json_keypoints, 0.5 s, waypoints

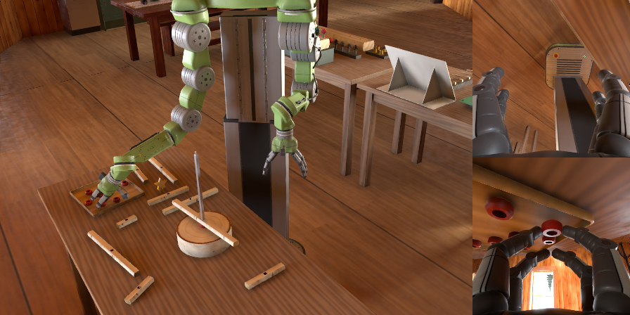R 328 -583 45, -11 -63 -77, 99 -16 0, 25, tips 18 -19 146, 18 22 146, -18 8 143, -18 -10 144. L 251 172 187, 0 0 -100, 0 -100 0, 126, tips 18 74 147, 18 -74 147, -18 -74 147, -18 74 147. Base. Camera 1833 368 1131, -85 -21 -48, -20 98 -6
{"right": {"points": [340.4, -507.1, 137.0, 305.4, -579.0, 44.7, 350.0, -586.3, 44.5], "thumb": [18.0, -19.3, 146.4], "index": [18.4, 21.9, 146.1], "middle": [-18.4, 8.0, 143.2], "ring": [-18.4, -10.0, 143.6]}, "left": {"points": [251.6, 171.7, 306.6, 251.4, 98.7, 186.6, 251.4, 244.8, 186.7], "thumb": [18.4, 74.0, 146.6], "index": [18.4, -74.1, 146.5], "middle": [-18.4, -74.1, 146.5], "ring": [-18.4, 74.1, 146.5]}, "base": [0.0, 0.0, 0.000]}

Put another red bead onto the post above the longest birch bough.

{"right": {"points": [361.4, -456.2, 234.9, 342.2, -531.8, 142.3, 373.1, -533.3, 142.3], "thumb": [18.0, -18.1, 146.3], "index": [18.4, 20.1, 146.1], "middle": [-18.4, 15.8, 146.1], "ring": [-18.4, -17.8, 146.2]}, "left": {"points": [251.2, 172.3, 306.6, 251.1, 99.2, 186.6, 251.1, 245.3, 186.6]}, "base": [0.0, 0.1, 0.000]}
